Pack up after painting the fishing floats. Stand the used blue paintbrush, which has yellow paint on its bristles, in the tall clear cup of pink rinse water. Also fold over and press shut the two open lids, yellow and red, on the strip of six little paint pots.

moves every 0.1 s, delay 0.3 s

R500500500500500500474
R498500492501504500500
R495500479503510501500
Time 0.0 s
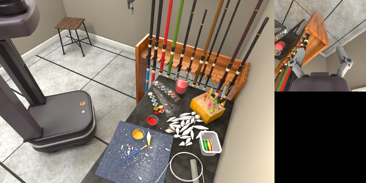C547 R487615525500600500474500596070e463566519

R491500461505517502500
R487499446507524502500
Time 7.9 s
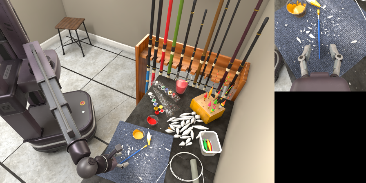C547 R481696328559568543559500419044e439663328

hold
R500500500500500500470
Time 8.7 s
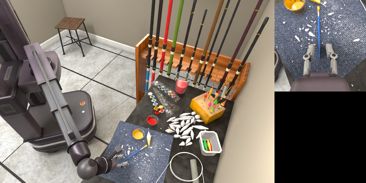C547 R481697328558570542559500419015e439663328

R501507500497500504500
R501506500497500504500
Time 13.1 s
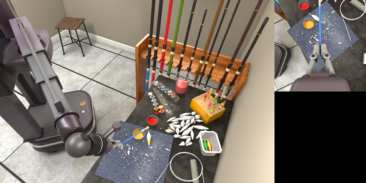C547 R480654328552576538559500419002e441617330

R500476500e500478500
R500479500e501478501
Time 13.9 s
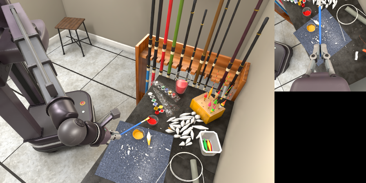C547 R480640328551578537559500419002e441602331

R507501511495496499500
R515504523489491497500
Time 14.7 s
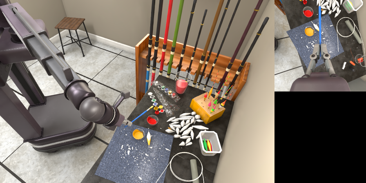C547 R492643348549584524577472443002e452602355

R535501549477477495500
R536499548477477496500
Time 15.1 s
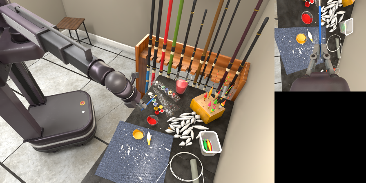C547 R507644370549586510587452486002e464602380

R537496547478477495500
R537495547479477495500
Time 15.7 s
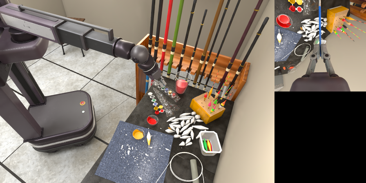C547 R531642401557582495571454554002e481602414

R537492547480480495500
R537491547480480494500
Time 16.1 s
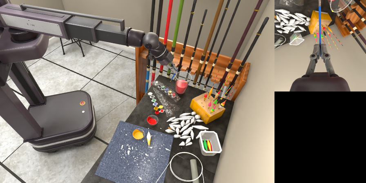C547 R547639422565575489546472584002e492602434

R528491538485485496500
R520493527490489497500
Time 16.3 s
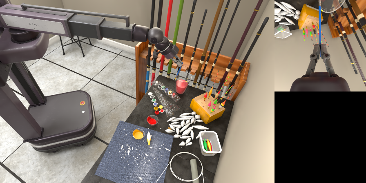C547 R557636435571569488529488595002e497602444

R510496514495495498500
hold
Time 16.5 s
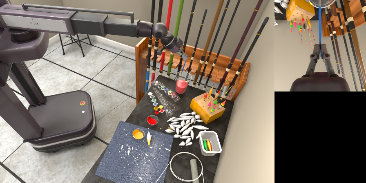C547 R562635441574567488520496598002e502602452

hold
hold
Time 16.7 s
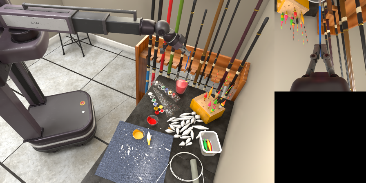C547 R564634445575565488516500599002e503602455

hold
R500504500e499505500
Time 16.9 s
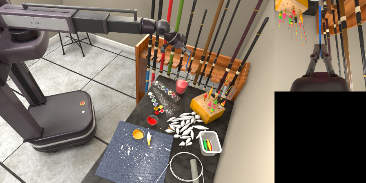C547 R564634445575565488516500599002e503602455

R500511500e499512500
R500518500e500518500
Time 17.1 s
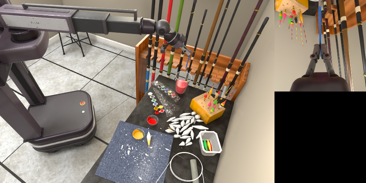C547 R564634445575565488516500599002e503602455

R500524500e501521499
R500529500e503522499
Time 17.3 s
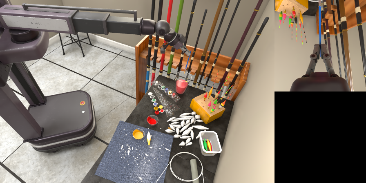C547 R564636445575565488516500599002e503604455

R500529500e502522499
R500526500e501522499
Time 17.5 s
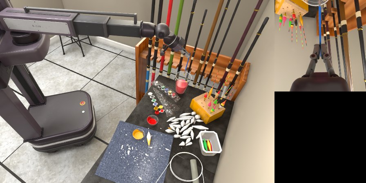C547 R564641445575565488516500599002e503609455

R500524500e500522500
R500526500e500522499
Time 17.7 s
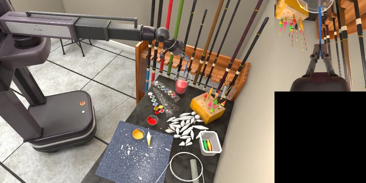C547 R564646445574566488516500599002e504614454

R500526500e501522499
R500526500e500522499
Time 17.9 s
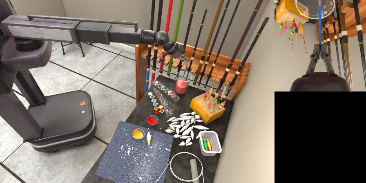C547 R564651445574566488516500599002e504619455

R500523500e499522500
R500517500e498520500
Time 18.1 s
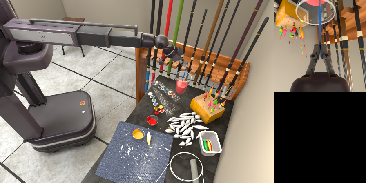C547 R564658445574566488516500599002e504624455

R500509500e498511500
hold
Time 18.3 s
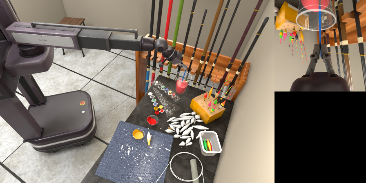C547 R564661445574566488516500599002e504629455

hold
hold
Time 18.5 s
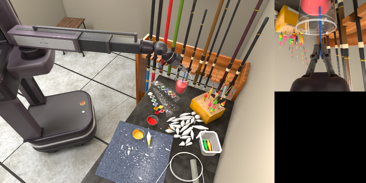C547 R564664445575565488516500599002e503632455

hold
R500502497500500502500
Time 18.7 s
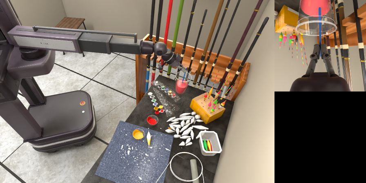C547 R564663445575565488516500599002e503632455

R501505495500500504500
R503507494500500506500
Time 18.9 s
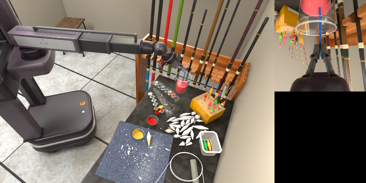C547 R564663445575565488516500599002e503632455

R505509495501500507500
R506509496501500507500
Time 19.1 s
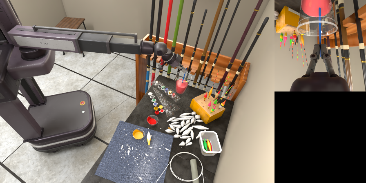C547 R564664444573567488516500599002e504632454

R506507498501500506500
R506505500501500504500
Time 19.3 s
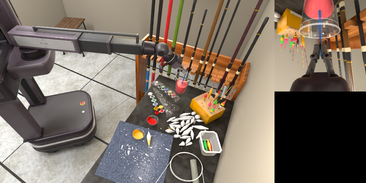C547 R565666442570571488516500599002e507632452

R505503501501500503500
R503503501
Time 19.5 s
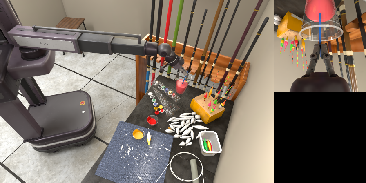C547 R567668442566574489516500599002e510632452

hold
hold
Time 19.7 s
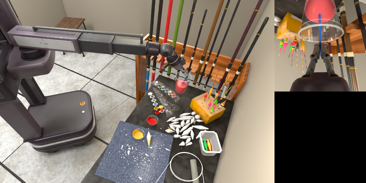C547 R568668442565575489516500599002e512632451

R501501500500500500500
hold
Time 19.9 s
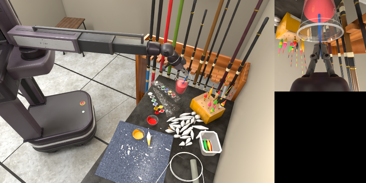C547 R568668442565575489516500599002e512632452

hold
hold
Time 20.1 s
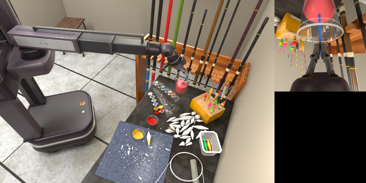C547 R568668442566575489516500599002e512632452

R500500500500500500500
hold
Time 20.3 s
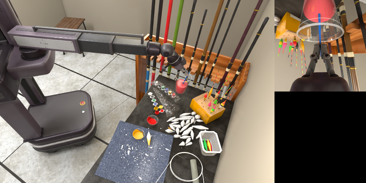C547 R568668442566575489516500599002e512632452

hold
hold
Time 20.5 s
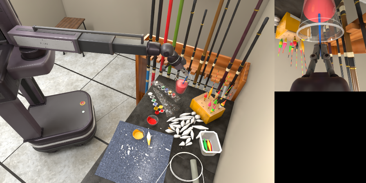C547 R568668442566574489516500599002e512632452

hold
hold
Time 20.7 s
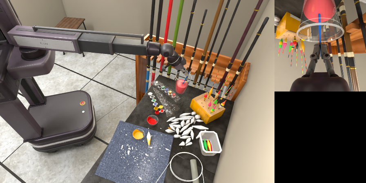C547 R568668442566574489516500599002e512632452

hold
hold
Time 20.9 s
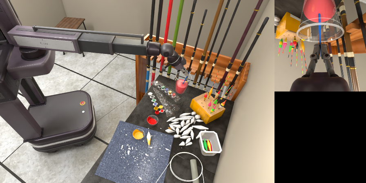C547 R568668442566574489516500599002e512632452

hold
R500500500500500500520
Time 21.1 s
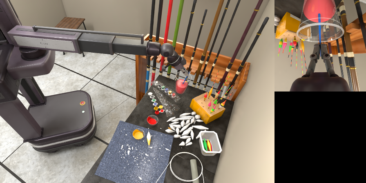C547 R568668442566574489516500599002e512632452

hold
hold
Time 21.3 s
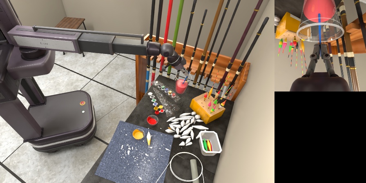C547 R568668442566574489516500599002e512632452

hold
hold
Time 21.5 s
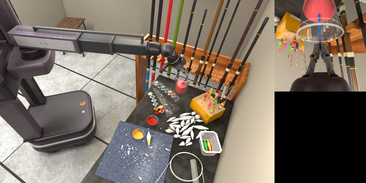C547 R568668442566574489516500599012e512632452

hold
R500499500500500499500
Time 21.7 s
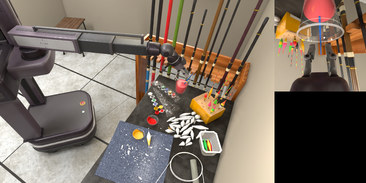C547 R568668442566574489516500599026e512632452

R498495500499500496500
R493491501498500492500
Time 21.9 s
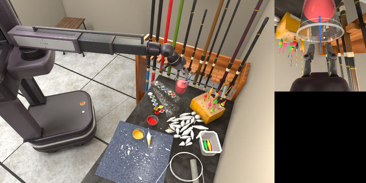C547 R568668442566574489516500599026e512632452

R484487503498500490500
R473487505498500490500
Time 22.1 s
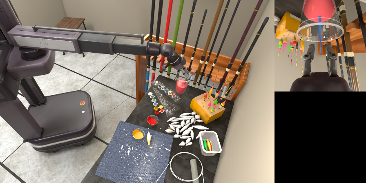C547 R568667442568573489516500599026e511632452

R461489507499500492500
R460494505494497497500
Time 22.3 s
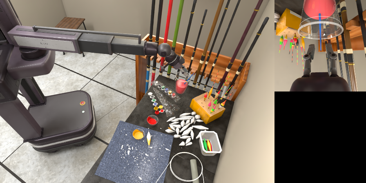C547 R565665442573567488516500599026e505632453

R471500498483492504500
R483505491474487510535
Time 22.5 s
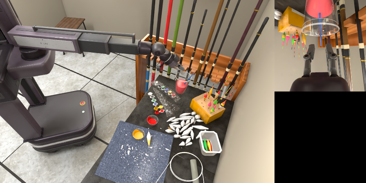C547 R557662444577563487516500599026e495632454

R489508487470484514500
R489508485469483516500
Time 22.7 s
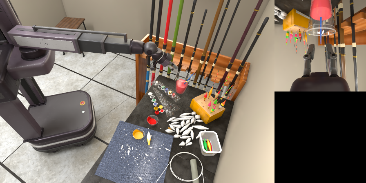C547 R549662444577562484510512599026e488632456

R489507484469483518500
R489506483469483519500
